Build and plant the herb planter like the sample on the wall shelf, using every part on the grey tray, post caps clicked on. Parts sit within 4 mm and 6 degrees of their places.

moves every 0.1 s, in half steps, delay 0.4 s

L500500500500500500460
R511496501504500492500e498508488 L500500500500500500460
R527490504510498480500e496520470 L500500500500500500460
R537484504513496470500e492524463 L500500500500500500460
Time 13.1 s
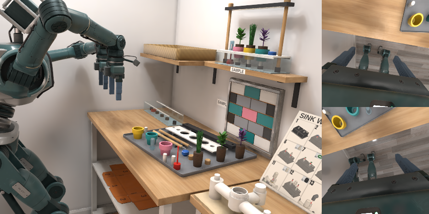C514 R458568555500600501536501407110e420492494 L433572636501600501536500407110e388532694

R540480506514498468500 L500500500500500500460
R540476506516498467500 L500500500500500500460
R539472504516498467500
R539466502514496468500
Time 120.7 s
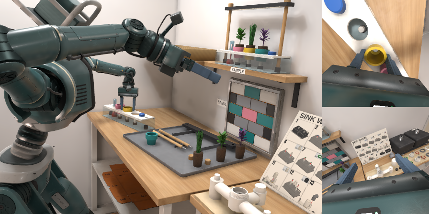C514 R534525438590540515516500401110e432514377 L461612677500600500400500510057e399542637

hold
L500482500
L501462496500500500507
L511454475
L523460448
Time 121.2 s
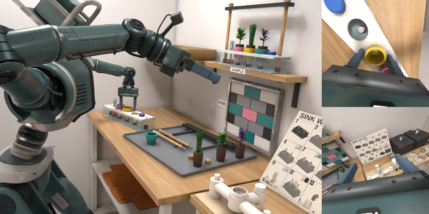C514 R534525438590540515516500401110e432514377 L461612677500600500400500510066e399542637

L533476423e496502499
L537492409e500504500
L540502404e507504502
L541506404e516508505
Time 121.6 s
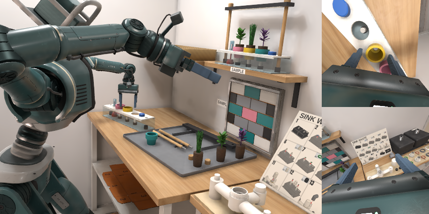C514 R534525438590540515516500401110e432514377 L461606675500600500400500510073e397541637

L541506402
L541506402
L541506402
L541504402
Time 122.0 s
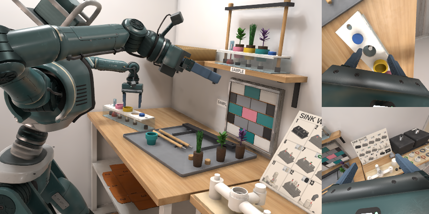C514 R534525438590540515516500401110e432514377 L469603657500600500400500510073e397541637

L539504402
L540502404
L541502404
L541502402
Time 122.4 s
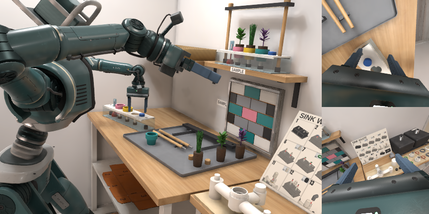C514 R534525438590540515516500401110e432514377 L480604633500600500400500510073e407543639

L541504402
L538506407
L533514417
L528520432
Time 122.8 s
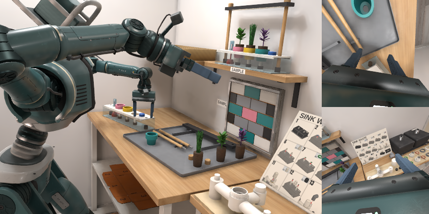C514 R534525438590540515516500401110e432514377 L487605615500600500400500510073e417546639

L519526456e540506488
L511526477
L504516492
L501508497
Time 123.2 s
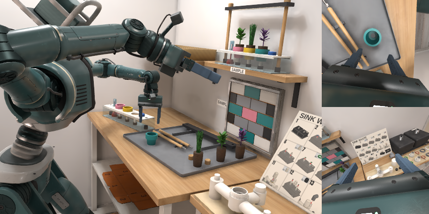C514 R534525438590540515516500401110e432514377 L496606595500600500400500510073e434550637

hold
L500500500
hold
hold
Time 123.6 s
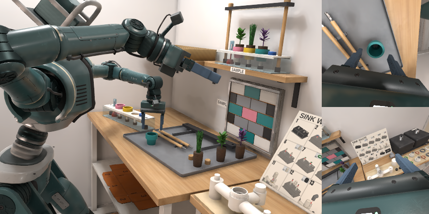C514 R534525438590540515516500401110e432514377 L499611589500600500400500510073e440551635

L498520501
L498542501
L499546498
L500536500
L500520500
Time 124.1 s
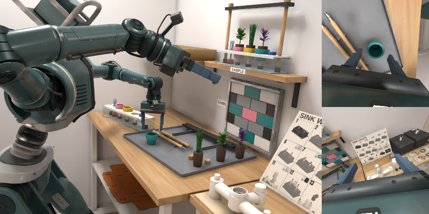C514 R534525438590540515516500401110e432514377 L499613589500600500400500510073e440552635

L500508500
hold
L500500500500498500479
hold
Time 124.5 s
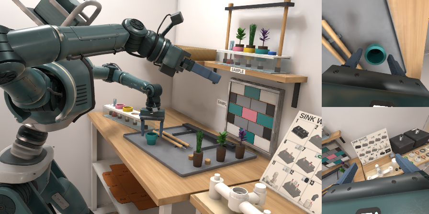C514 R534525438590540515516500401110e432514377 L499620589500600500400500510073e440554634

hold
hold
hold
hold
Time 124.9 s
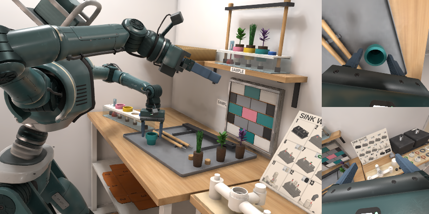C514 R534525438590540515516500401110e432514377 L499621589500600500400500509065e440554634

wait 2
L497480505
L494460515
L486450539
L476452565
L467456585
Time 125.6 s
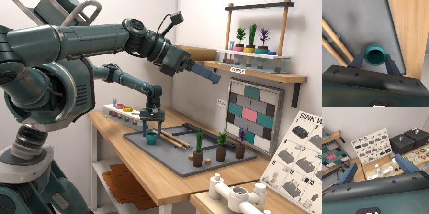C514 R534525438590540515516500401110e432514377 L499620589500600500400500509056e440554634

L464460594
L464462599
L462464601
L462466601
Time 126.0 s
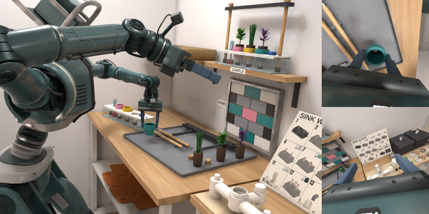C514 R534525438590540515516500401110e432514377 L495610599500600500400500509056e433550637

L463468603
L466472604
L467476604
L467482604
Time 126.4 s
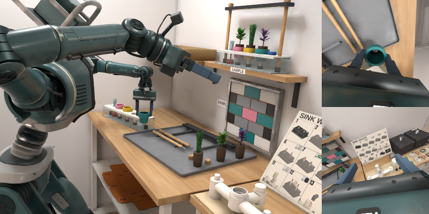C514 R534525438590540515516500401110e432514377 L486602620500600500400500509056e416545639

L470490605e478502499
L475506595
L483520580
L488532553
